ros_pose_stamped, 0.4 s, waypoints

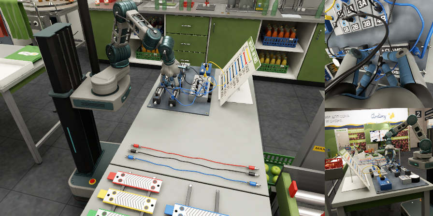R 442 74 954, 10 36 -93, -85 -45 -27, 33, tips 0 -26 157, 27 0 157, 0 26 157, -26 0 158. Base. Camera 572 -1043 1584, -14 80 -59, 99 17 -1
pose: {position: {x: 0.4420, y: 0.0737, z: 0.9544}, orientation: {x: -0.849, y: 0.492, z: 0.048, w: 0.186}}
gripper: {position: 0.0332}
thumb: {thumb_x: 0.0000, thumb_y: -0.0263, thumb_z: 0.1574}
index: {index_x: 0.0266, index_y: 0.0000, index_z: 0.1571}
middle: {middle_x: 0.0000, middle_y: 0.0259, middle_z: 0.1572}
ring: {ring_x: -0.0263, ring_y: 0.0000, ring_z: 0.1575}
base: {forward: 0.0000, left: 0.0000, turn_left: 0.000}

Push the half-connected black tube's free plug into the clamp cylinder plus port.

pose: {position: {x: 0.4419, y: 0.0672, z: 0.9662}, orientation: {x: -0.857, y: 0.498, z: 0.036, w: 0.129}}
gripper: {position: 0.0335}
thumb: {thumb_x: 0.0000, thumb_y: -0.0260, thumb_z: 0.1574}
index: {index_x: 0.0268, index_y: 0.0000, index_z: 0.1571}
middle: {middle_x: 0.0000, middle_y: 0.0260, middle_z: 0.1572}
ring: {ring_x: -0.0265, ring_y: 0.0000, ring_z: 0.1575}
